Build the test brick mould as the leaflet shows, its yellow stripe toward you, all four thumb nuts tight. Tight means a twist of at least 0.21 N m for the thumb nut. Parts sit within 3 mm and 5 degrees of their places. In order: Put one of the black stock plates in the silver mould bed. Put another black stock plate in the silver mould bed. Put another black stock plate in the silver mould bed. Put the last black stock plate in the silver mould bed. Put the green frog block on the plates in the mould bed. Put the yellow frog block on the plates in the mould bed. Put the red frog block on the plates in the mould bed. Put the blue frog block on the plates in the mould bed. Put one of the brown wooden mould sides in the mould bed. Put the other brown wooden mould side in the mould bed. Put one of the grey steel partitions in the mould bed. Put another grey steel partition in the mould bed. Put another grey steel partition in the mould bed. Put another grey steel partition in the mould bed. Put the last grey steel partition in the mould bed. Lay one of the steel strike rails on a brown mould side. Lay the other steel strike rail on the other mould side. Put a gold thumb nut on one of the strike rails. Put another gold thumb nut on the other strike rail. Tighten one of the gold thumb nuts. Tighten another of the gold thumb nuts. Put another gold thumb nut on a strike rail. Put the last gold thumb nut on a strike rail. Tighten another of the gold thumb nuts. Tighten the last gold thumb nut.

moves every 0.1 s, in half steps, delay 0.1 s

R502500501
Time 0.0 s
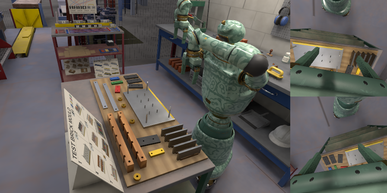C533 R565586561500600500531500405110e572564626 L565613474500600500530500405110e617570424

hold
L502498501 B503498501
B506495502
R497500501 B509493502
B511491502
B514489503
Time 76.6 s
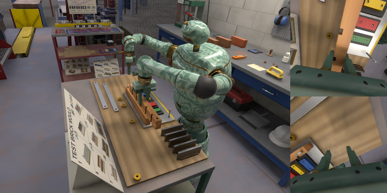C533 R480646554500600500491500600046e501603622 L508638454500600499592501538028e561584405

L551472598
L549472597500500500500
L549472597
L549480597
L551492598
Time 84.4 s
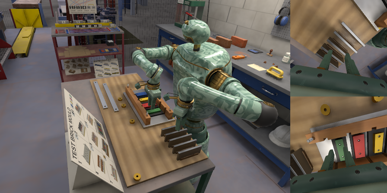C533 R519655462500600499461501592028e496603530 L550646411500600500562500579038e616601382

B495523500
B493530500
L502500496 B491535500
B490540501
R502498501 B490543501
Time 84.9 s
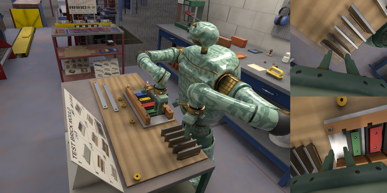C533 R530655448500600499461501592028e506603516 L560646396500600500562500579038e627601368

B489545500
B489545500
B490543500
B491539500
B491535500
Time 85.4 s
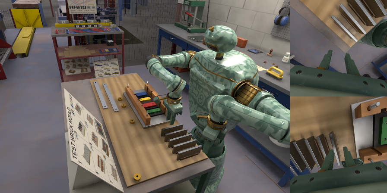C533 R544655428500600500461500592028e520603497 L575646377500600500562500579038e641601349

B493529501
B495522501
B497515500
hold
hold
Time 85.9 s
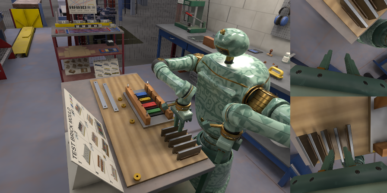C533 R551655419500600500461500592028e527603488 L581646368500600500562500579038e648601340

hold
hold
hold
R501512503
R500528504
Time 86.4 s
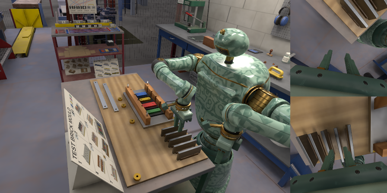C533 R550656420500600500460500592028e527604488 L581646368500600500562500579038e648601341

R500538504500502500500
R501540503
R501532503
R501520503
R500510500
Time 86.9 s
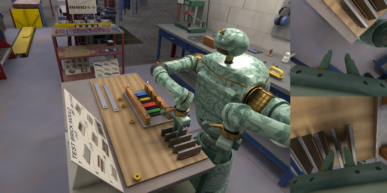C533 R550665420500600500461500592028e526610489 L581646368500600500562500579038e647601341

R500504500500500500479
hold
R502498501
hold
R502494501
R502480501500500500497
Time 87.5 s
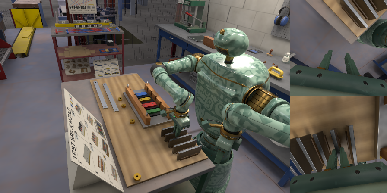C533 R550665420500600500461500592010e526610489 L581646368500600500562500579038e647601341

R499460502 L501498503500498500500
R495434509 L493500514500488500500
R490414520 L482502527500478500500
R478414543 L470504545500462500500
R469428565 L461504558500448500500
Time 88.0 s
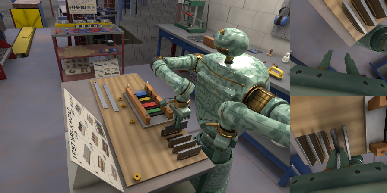C533 R548649425500600500461500592010e524599494 L577647374500600500547500588038e641600340

R460446581 L454506566500440500500
R457460588 L451506569499438502490
R455470592 L451506569499438502500
R453478595e481494598 L451506569500436500500
R453482595 L453514566500438500500
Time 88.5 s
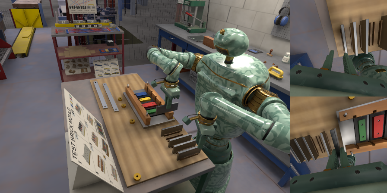C533 R536639448500600499461501592010e517594518 L563649392501600500491500600028e618598344

R453484595 L457526561499444502500
R454486593 L472534542501462503500
R456486594 L487536520501480503500
R456484594 L496522507
R454486593 L501506503
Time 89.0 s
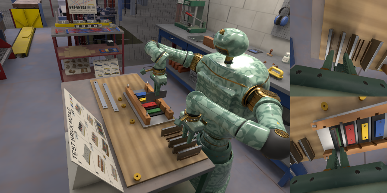C533 R523636473500600499461501592010e518593545 L556656402500600500461500592028e606603348

R453488595 L502500501
R453490595501500498500 L503500499500500500500
R453500595
R457516588
R468534567
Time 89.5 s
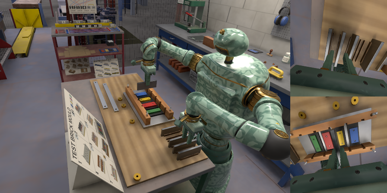C533 R510636498501600499461501592010e527595568 L557657402500600500461500592028e606603348

R482544540502500501500
R493540519
R499530506
R501514503
hold
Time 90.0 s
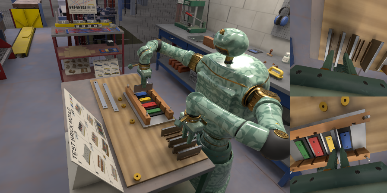C533 R507646503500600500461501592010e528600572 L557657402500600500461500592028e606603348

R503496499
hold
L502500501
R504502497 L501512503
R506508497 L503524504
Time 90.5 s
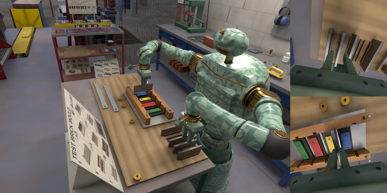C533 R507647503500600500461501592010e528600572 L557658402500600500461500592028e605604348

R505510498 L503534504
R503510499 L504538502
R500514500 L502532501
R502520501 L502520501
R504530502 L502510501
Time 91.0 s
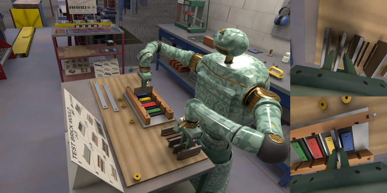C533 R507652503500600500461500592010e528602572 L557666403500600500461500592028e605608348

R502536501
R502538501
R503530499
R503520499
R502514501
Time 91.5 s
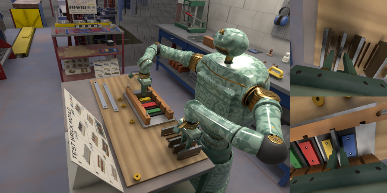C533 R507661503500600500461501592010e528606572 L557667403500600500461500592028e605609348

hold
hold
hold
L500498500500500500479
hold
hold
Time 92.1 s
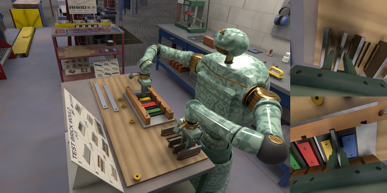C533 R507661503500600499461501592010e528607572 L557667403500600500461500592011e605609348

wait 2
L502500501500500500497
L502500501500500500497
L502500501500500500497
L502500501500500500497
R502506501500500500515 L502500501500500500497
R502506501500500500509 L500500500500500500497
L500500500500500500497
hold
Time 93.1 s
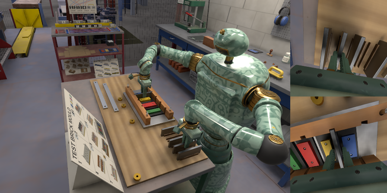C533 R508662503500600499461501592019e528607573 L557667403500600500462500592010e605609348

R500490500 L500490500500498500497
R500476500 L500472500500498500497
R500456500 L497444505500500500497
R502436501 L494420515500500500497
R502434501 L482414536499500502497e467448525
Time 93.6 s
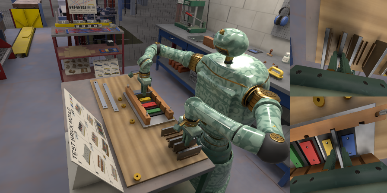C533 R507655503500600499461501592019e528603572 L556659403500600500461500592010e604603349

R502448501 L466430561499500502497e442454542
R500468500 L456452581500500500497e425468558
L451466590e419480569
R502496501 L450474591499500502497e427480572
L450478591499500502497
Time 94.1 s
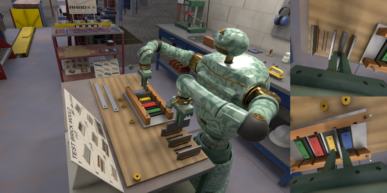C533 R507646503500600500461501592019e528600572 L546645422501600500461500592010e585595365

L450478591501500503497
L450480591501500503497
L450482593500500500497
L449484595500500500497
L453496582501500503497
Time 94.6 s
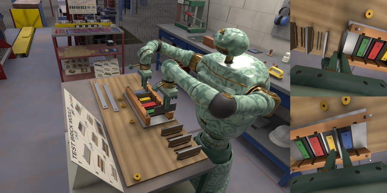C533 R508646503500600500461500592019e528600572 L532640448501600499461501592010e570590390

L466518561501500503497
L478532538501500503500
L491532513
L499522502
hold
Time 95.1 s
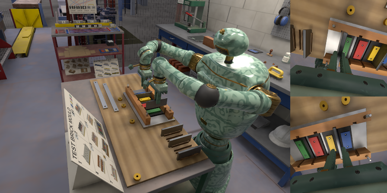C533 R507646503500600500461501592019e528600572 L525646460500600500461500592010e566595399

hold
hold
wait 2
R503500499
hold
hold
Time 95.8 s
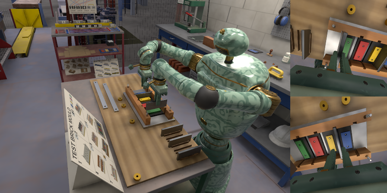C533 R508646503500600499461501592019e528600572 L525647460500600500461500592010e566595399

hold
L504502500500502500500
L506510501
L504512500
L503512499
L502514501
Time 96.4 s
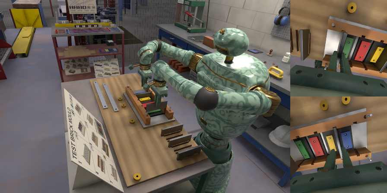C533 R508646503500600499461501592019e528600572 L526650460500600500462500592010e565597398

L502518501
L502528501
L503538499
L503538499
L501532498
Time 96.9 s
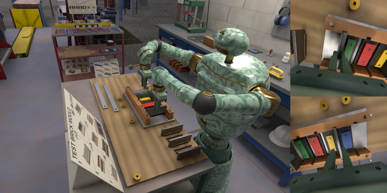C533 R508646503500600499461501592019e528600572 L526659460500600500462500592010e565603398

L500522500
L502512501
L502504501
hold
hold
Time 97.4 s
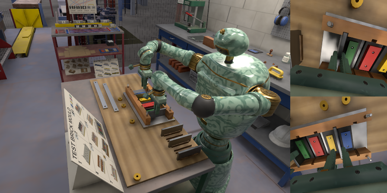C533 R508646503500600499461501592019e528600572 L526663460500600500462500592010e564605398

hold
L503504499500500500514
L503504499500500500509
L502502501
hold
L502490501
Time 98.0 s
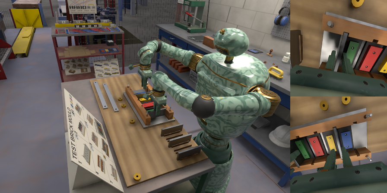C533 R508646503500600499461501592019e528600572 L526663460500600500462500592019e564605398

L500472500
L501448498
L503424495
R506498492 L511418474500498500500e515454476
R515498476 L520432443500494500500e521468450
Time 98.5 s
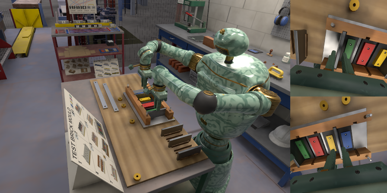C533 R508646502500600499461501592019e528600571 L526651458500600500462500592019e566596396

R525500452 L529456418500492500500e531480428
R534500430 L534474405501492498500e541484416
R542502418 L534486400501492498500e547494414
R549502410 L535492399498490499500
R550502409500500500509 L535496401498490499500
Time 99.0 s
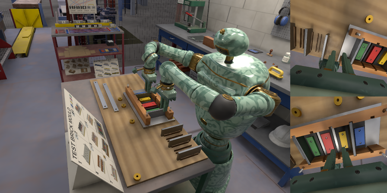C533 R516646486500600500461500592019e520599555 L534641435499600501455499589019e578593373

R548500408 L535496401499490497500
R548500408 L536498399499490497500
R548502408497500501500 L535498401500490500500
R550502409 L535496401500490500500
R550502407 L536494399498492499500
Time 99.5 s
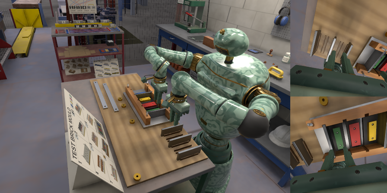C533 R530647461500600500461500592028e515599529 L543640408499600501447499585019e597593355

R549502406 L536496399498492499500
R548502408 L533496402499490497500
R545508413 L533502407499490497500
R541518420 L531512410500492500500
R533528436 L525522430500494500500
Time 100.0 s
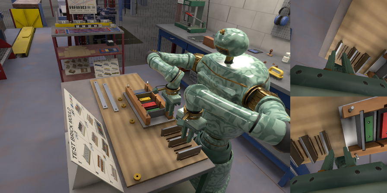C533 R543649436500600500461500592028e520600502 L552640381500600500440500580019e617595345

R519534463 L515532458498496499500
R507528486 L506528483
hold
hold
hold
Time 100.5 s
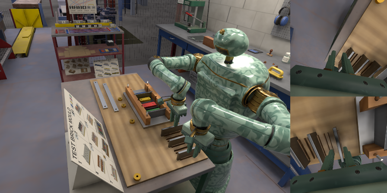C533 R547655429500600500461500592028e522603497 L555646373500600500438500578019e621598343

R500500500
hold
hold
R499500502 L499500502
hold
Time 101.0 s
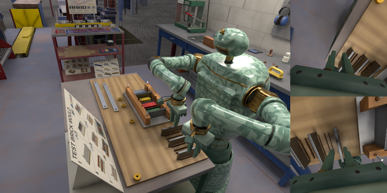C533 R546655429500600500461501592028e522604497 L555646373500600500438500578019e621598343

hold
hold
R501512503
R500526504
R500536504
R501540503
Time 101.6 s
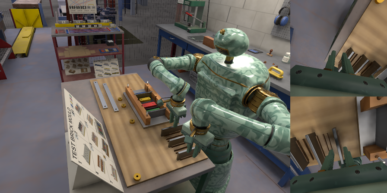C533 R546659430500600500461501592028e521607498 L554646373500600500438500578019e620598343

R502532501
R502522501
hold
R502502501
hold
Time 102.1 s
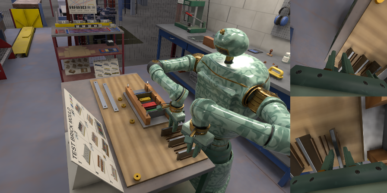C533 R546665430500600500461501592028e521610498 L554646373500600500438500578019e620598343

R502500501500500500479
hold
hold
hold
R499488502
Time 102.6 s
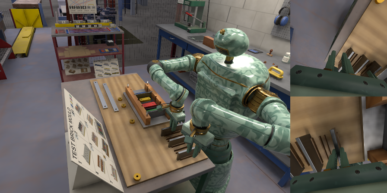C533 R546665429500600499461501592010e521610498 L554646373500600500438500578019e620598343

R499470502500500500497
R499440502 L503500508500502500500
R499412506 L508504520500506500500
R491404522 L514512539499514502500
R477408549 L519518555500522500500
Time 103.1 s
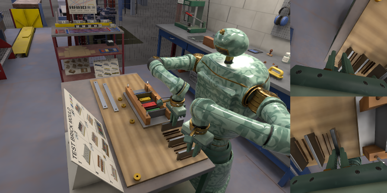C533 R546652431500600500461501592010e521600500 L555647376500600500440500580019e620598343

R465428572 L520524566500528500500
R457450588 L521526569500528500500
R453468595 L518528557500522500509
R452480597 L512530533502514501500
R451488599 L507524517
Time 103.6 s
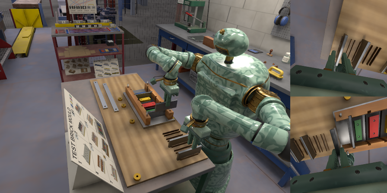C533 R535638452500600499461501592010e517592525 L560654392500600499460501592028e615602344

R450490600e502506605 L503510506501502498500
R451492603e510506602
R452494601 L500498500500500500500
R452492601
R450490600
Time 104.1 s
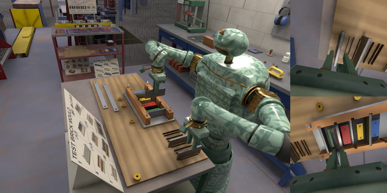C533 R521636479500600499461501592010e520594553 L560657393500600500462500592028e615602344

R451492603
R449492602
R450496600
R453504600503500499500
R459520587
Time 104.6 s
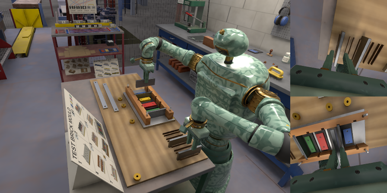C533 R507635506500600499461501592010e531596575 L560657393500600500462500592028e615602344

R469540565
R482546538
R494538517
R500522504
hold
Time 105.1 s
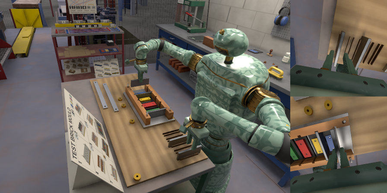C533 R501645518500600500461500592010e535601581 L560657393500600500461500592028e615602344

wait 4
R503496499 L503500499
hold
hold
L503498499
hold
L502500501
R502502501 L504512502500502500500
R501508503 L504526502
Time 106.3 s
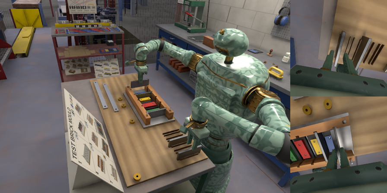C533 R501646517500600500461500592010e535601581 L560657393500600500462500592028e615603344

R501512503 L502534501500502500500
R502512501 L502536501
R503514499 L502530501
R503518499499500502500 L502520501
R502528501 L502510501
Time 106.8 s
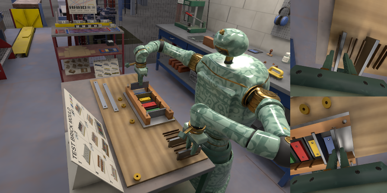C533 R501651518500600500461500592010e535603582 L561666393500600500463500593028e614607344

R502538501
R502538501
R502530501
R502520501
R503514499
